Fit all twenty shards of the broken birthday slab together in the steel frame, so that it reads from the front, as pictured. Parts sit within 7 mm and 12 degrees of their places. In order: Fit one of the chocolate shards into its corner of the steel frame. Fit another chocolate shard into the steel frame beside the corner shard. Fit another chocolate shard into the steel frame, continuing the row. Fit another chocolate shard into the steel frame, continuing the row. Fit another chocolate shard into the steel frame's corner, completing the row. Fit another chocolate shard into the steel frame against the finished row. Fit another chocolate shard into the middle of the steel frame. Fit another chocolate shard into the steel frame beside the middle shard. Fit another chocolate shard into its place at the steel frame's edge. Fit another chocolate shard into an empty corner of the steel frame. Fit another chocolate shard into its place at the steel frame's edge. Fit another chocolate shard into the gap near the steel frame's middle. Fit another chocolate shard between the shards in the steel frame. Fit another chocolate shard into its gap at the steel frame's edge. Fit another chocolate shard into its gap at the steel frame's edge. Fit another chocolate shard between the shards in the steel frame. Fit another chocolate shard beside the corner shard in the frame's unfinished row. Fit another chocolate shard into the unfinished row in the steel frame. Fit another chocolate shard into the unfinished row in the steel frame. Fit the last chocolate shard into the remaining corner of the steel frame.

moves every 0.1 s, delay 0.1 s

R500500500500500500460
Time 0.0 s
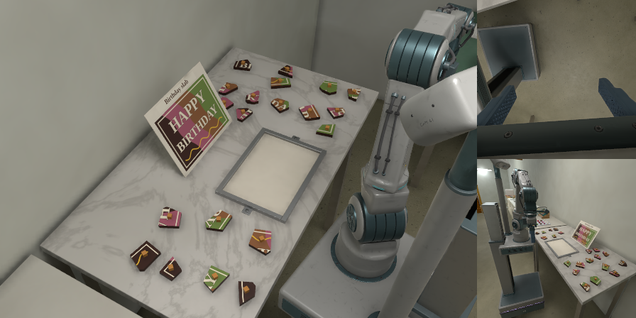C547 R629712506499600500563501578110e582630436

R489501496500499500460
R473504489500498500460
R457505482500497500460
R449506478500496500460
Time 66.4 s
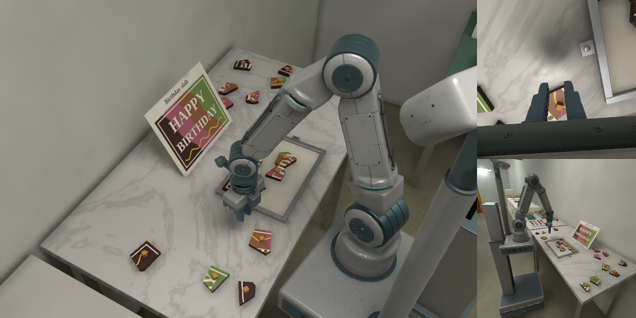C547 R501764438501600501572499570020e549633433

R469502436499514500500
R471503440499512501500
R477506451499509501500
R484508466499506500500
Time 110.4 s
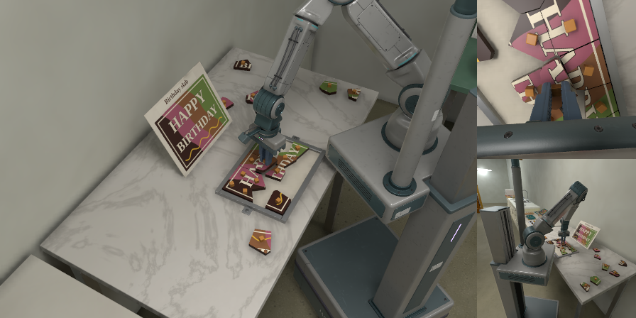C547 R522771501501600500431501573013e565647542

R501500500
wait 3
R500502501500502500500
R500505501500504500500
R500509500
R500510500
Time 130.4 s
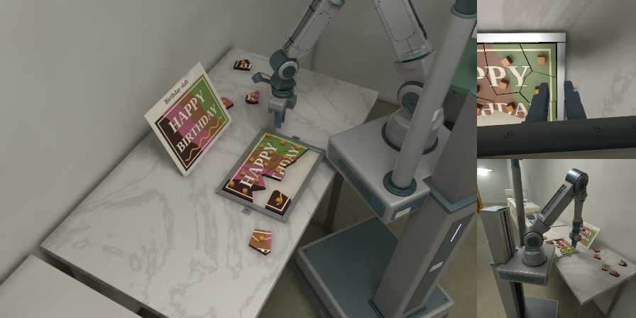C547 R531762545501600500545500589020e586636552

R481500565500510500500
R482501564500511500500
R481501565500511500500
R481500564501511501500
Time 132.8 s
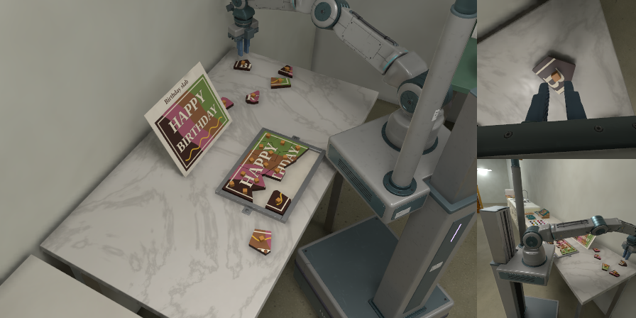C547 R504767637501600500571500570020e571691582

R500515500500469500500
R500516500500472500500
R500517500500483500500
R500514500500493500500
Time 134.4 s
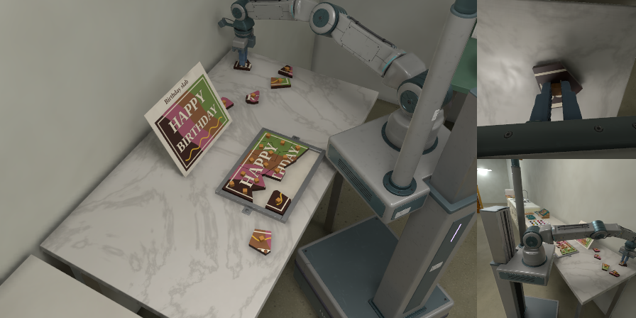C547 R504777637501600500535500594013e570697583

R500489500
R501481497500499500500
R502473483500496500500e513466502
R503471465500493500500
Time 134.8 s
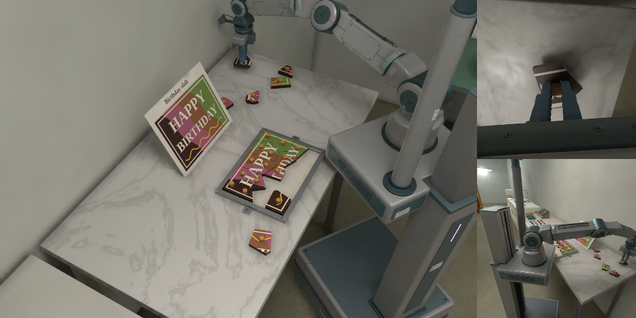C547 R505771635501600500533500594013e572690583

R504476448500490500500
R505487436500488500500
R505496430500486500500
R506499429500485500500
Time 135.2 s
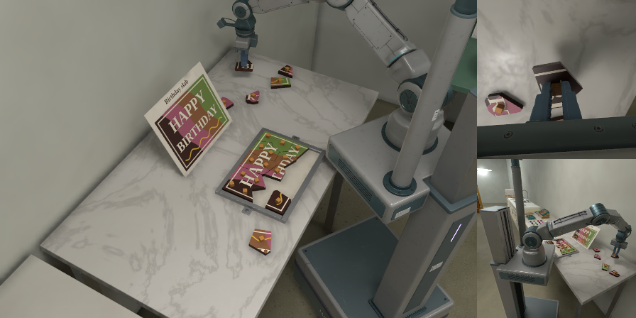C547 R506764611500600501518499598013e579668579

R506499429500484500500e506469484
R505500429499483499500
R505500430499482499500
R505500430499481499500
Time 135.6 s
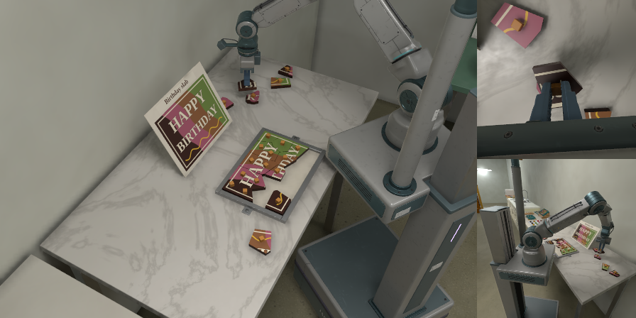C547 R508764582501600501494500600013e580657571

R506500430500481500500
R506500430500481500500
R506499430500480500500e493487479
R507499430499480500500
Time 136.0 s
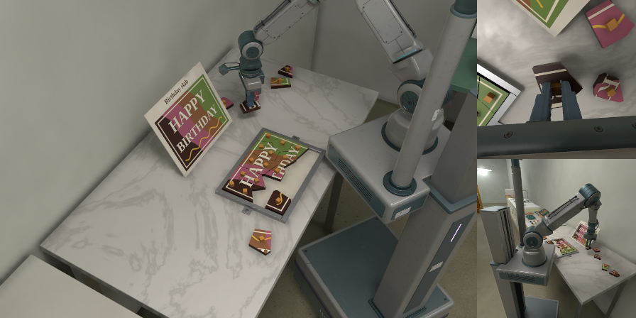C547 R510764554500600501468499595013e578649562

R507500430499481500500
R507500430499481500500
R507500429500481499500
R508500430500482499500
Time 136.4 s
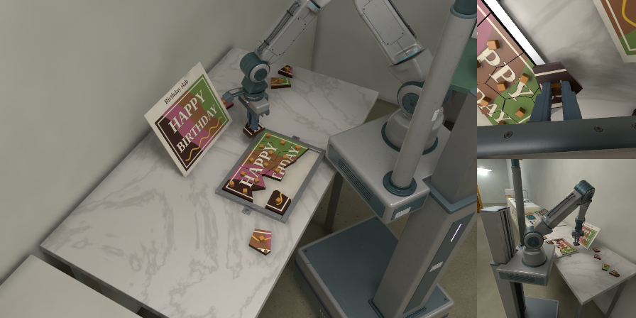C547 R513764526501600501443500582013e572646552

R507500429500483500500e482500472
R507500429499484500500
R507500429499485500500
R507501430500487500500
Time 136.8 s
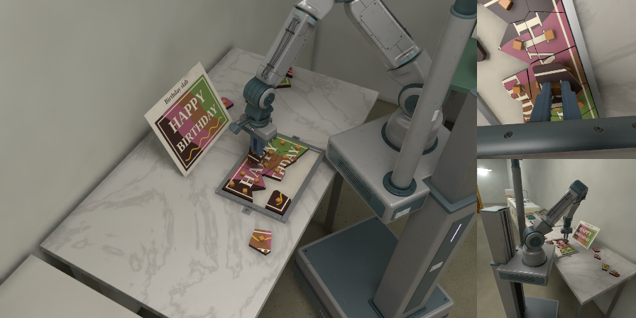C547 R515764497501600500426500567013e564646540

R507506434500489500500
R507511443500491500500
R504515462499494500500
R502517480499496500500
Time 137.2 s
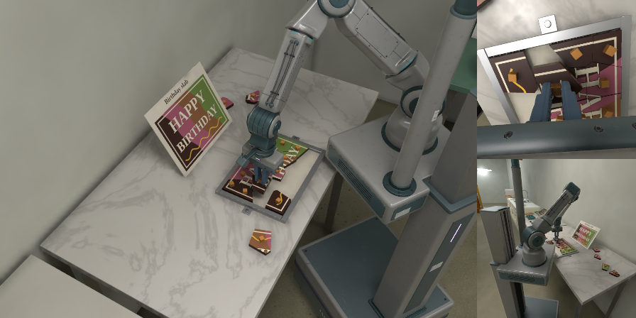C547 R518768474501600501418500557013e556650526

R500512493
hold
hold
R501499501
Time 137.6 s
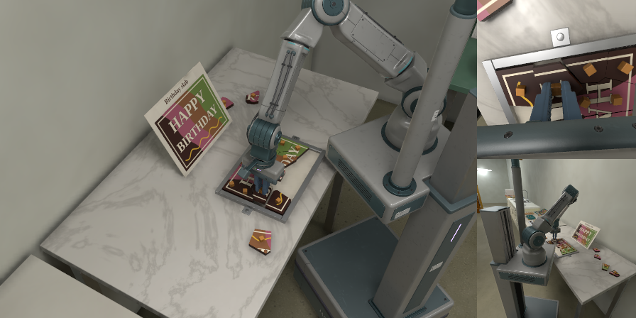C547 R518771472501600500417500556013e554652525

hold
R500501501
R500503500
R500506500
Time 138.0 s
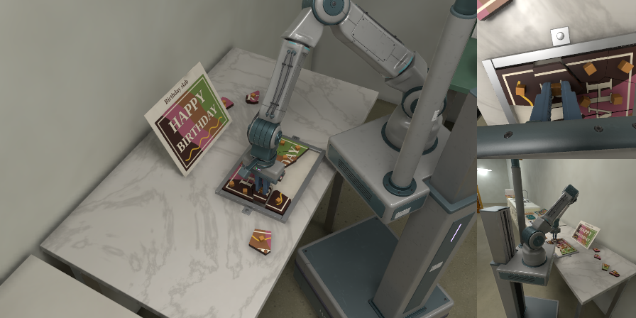C547 R518772473501600500417500556013e554652525

R501509500e494507501
R500509500
R500508500
R500505500
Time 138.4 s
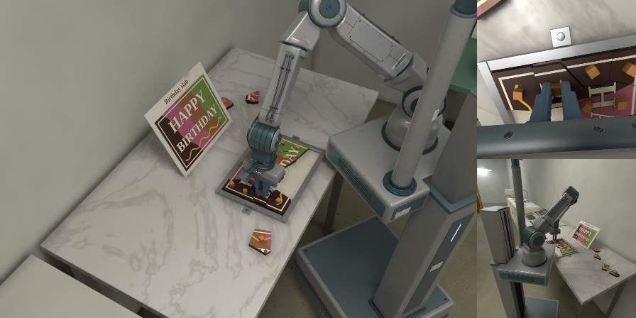C547 R518775473501600500417500556013e552655525

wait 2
R500500500
hold
R500500500500501500507
hold
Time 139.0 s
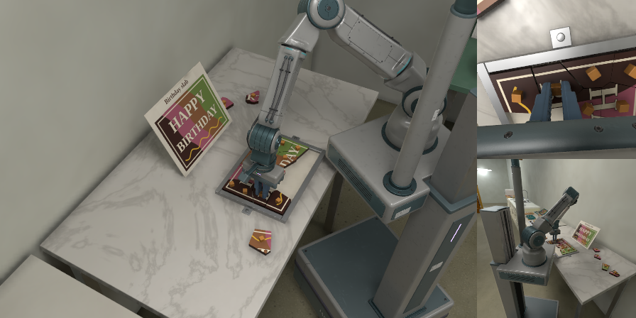C547 R518776473501600500417500556015e552655525

hold
hold
R500498500
R500491501
R500482504500501500500
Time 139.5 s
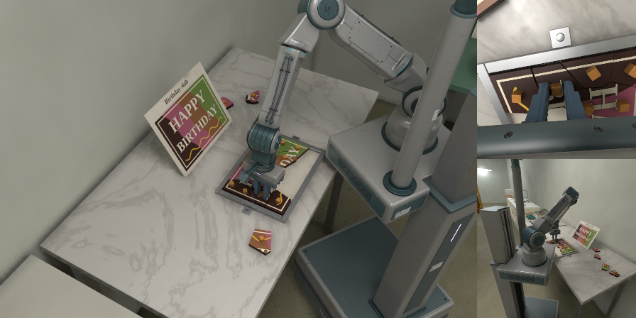C547 R518775473501600500417500556020e552654525

R500475519500506500500
R499474536500512500500
R498481553500518500500
R498490561500523500500
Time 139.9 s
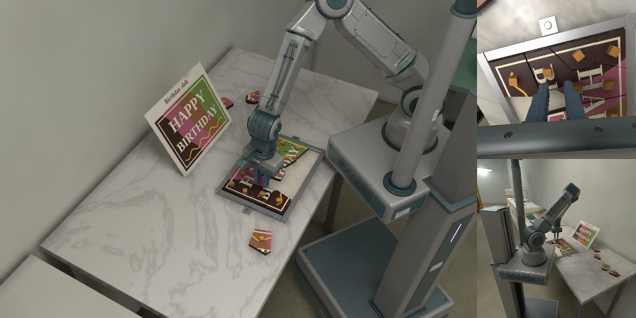C547 R517766482500600500424500565020e561646532

R498496565500526500500
R498499565500528500500
R498500564500529500500e518496527
R497500563500530500500e517499525
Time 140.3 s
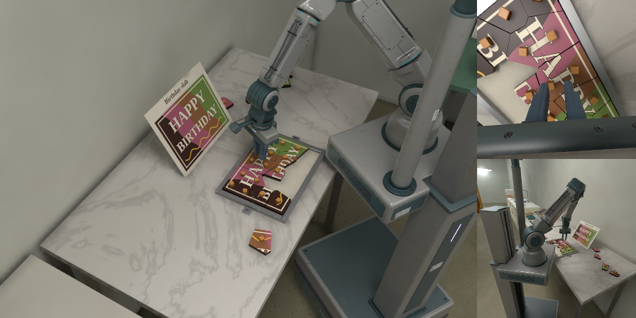C547 R517764508500600500453500588020e570643543

R497500562500531500500
R497500563500531500500
R498500562500531500500
R497500563500531500500
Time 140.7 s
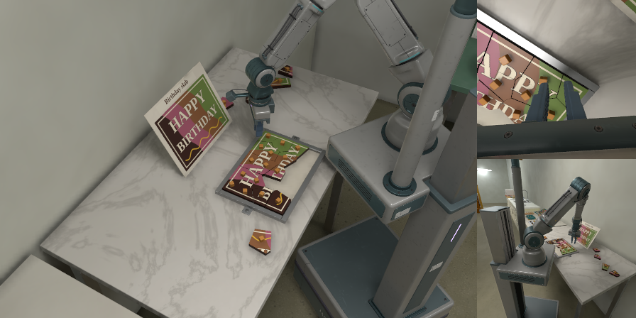C547 R516764533500600499495501600020e576643551

R497500563500530500500
R496500564500529500500
R497500566500528500500
R497501565501526499500e505513522
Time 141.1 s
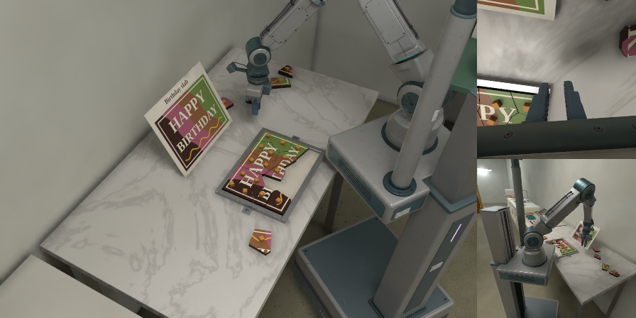C547 R515764559500600499536501593020e579646559

R497502561501522500500
R497504555500518500500
R498507541500512500500
R498509526500507500500
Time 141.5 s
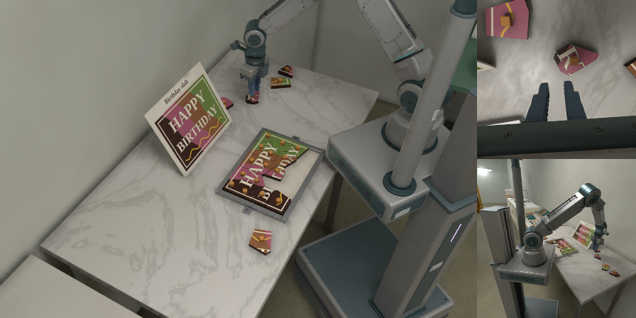C547 R514766584501600499563500578020e580652567

R499507512501503500500
hold
hold
hold
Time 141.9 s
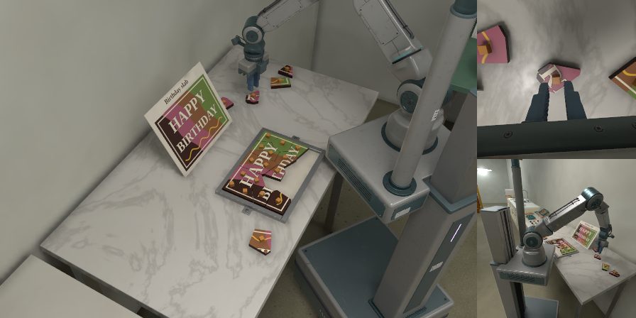C547 R514768587501600500565500576020e579654568

hold
R500508500
R500517500
R500523500
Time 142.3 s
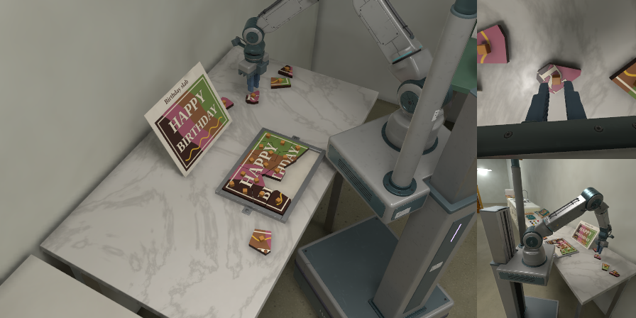C547 R514772587501600500565500576020e578656569

R500521500
R501513500
R500505500
hold
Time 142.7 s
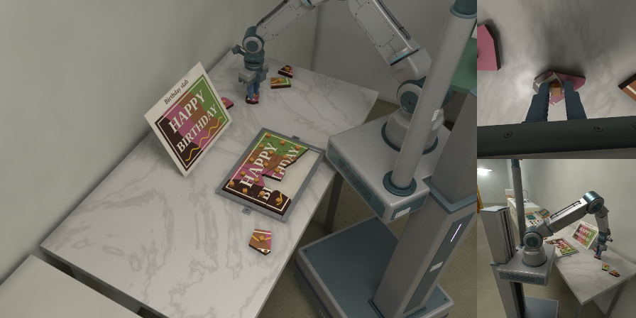C547 R514777587501600500565500576020e576659570

hold
R501500500500500500492
hold
hold
hold
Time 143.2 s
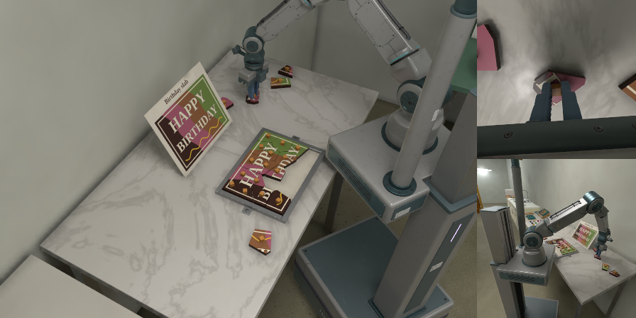C547 R514777587501600500565500576013e576659570

R500499500
hold
R500494500
R499486501
R500477492500497500500
R502471476500492500500
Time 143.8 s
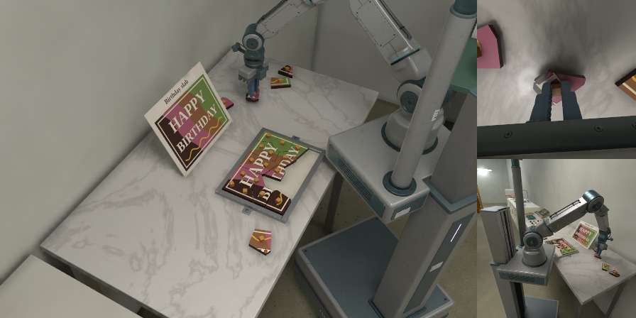C547 R514772587501600500564500577013e578656568

R505473457500487500500
R507482443500483500500
R507492435500479500500e502480478
R507498433500477500500e498485479
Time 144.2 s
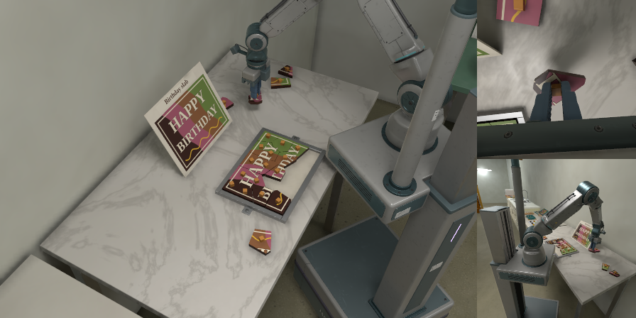C547 R516764566500600500545500589013e580645559

R507499434500475500500e496488479
R508500434500474499500e494490478
R508500434500474500500e492492478
R509500434500474500500
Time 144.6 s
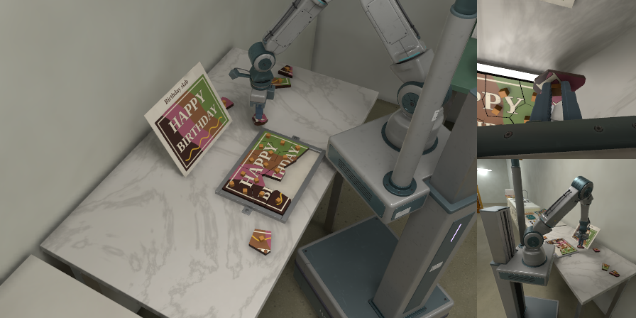C547 R519764539501600501511499599013e577641550

R509499434500474500500
R510500433499474499500
R509500433499475499500
R510501432499477500500
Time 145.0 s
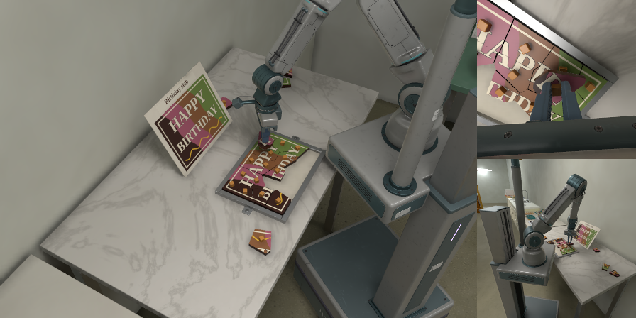C547 R522764512501600500475500597013e572639540

R509504435500480500500
R509508440500484500500e480508473
R506513454500488500500
R504517473499493500500
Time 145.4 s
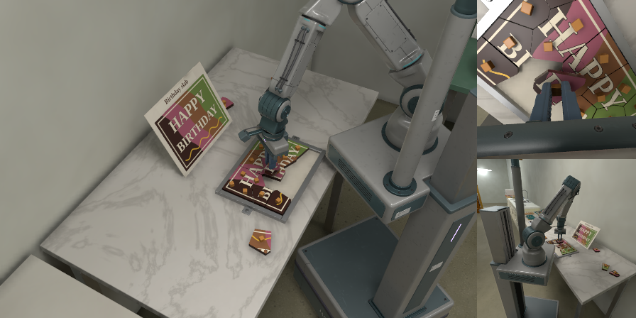C547 R525767488501600501452499588013e565642529

R502515488499497500500
hold
hold
R500500501500500500500
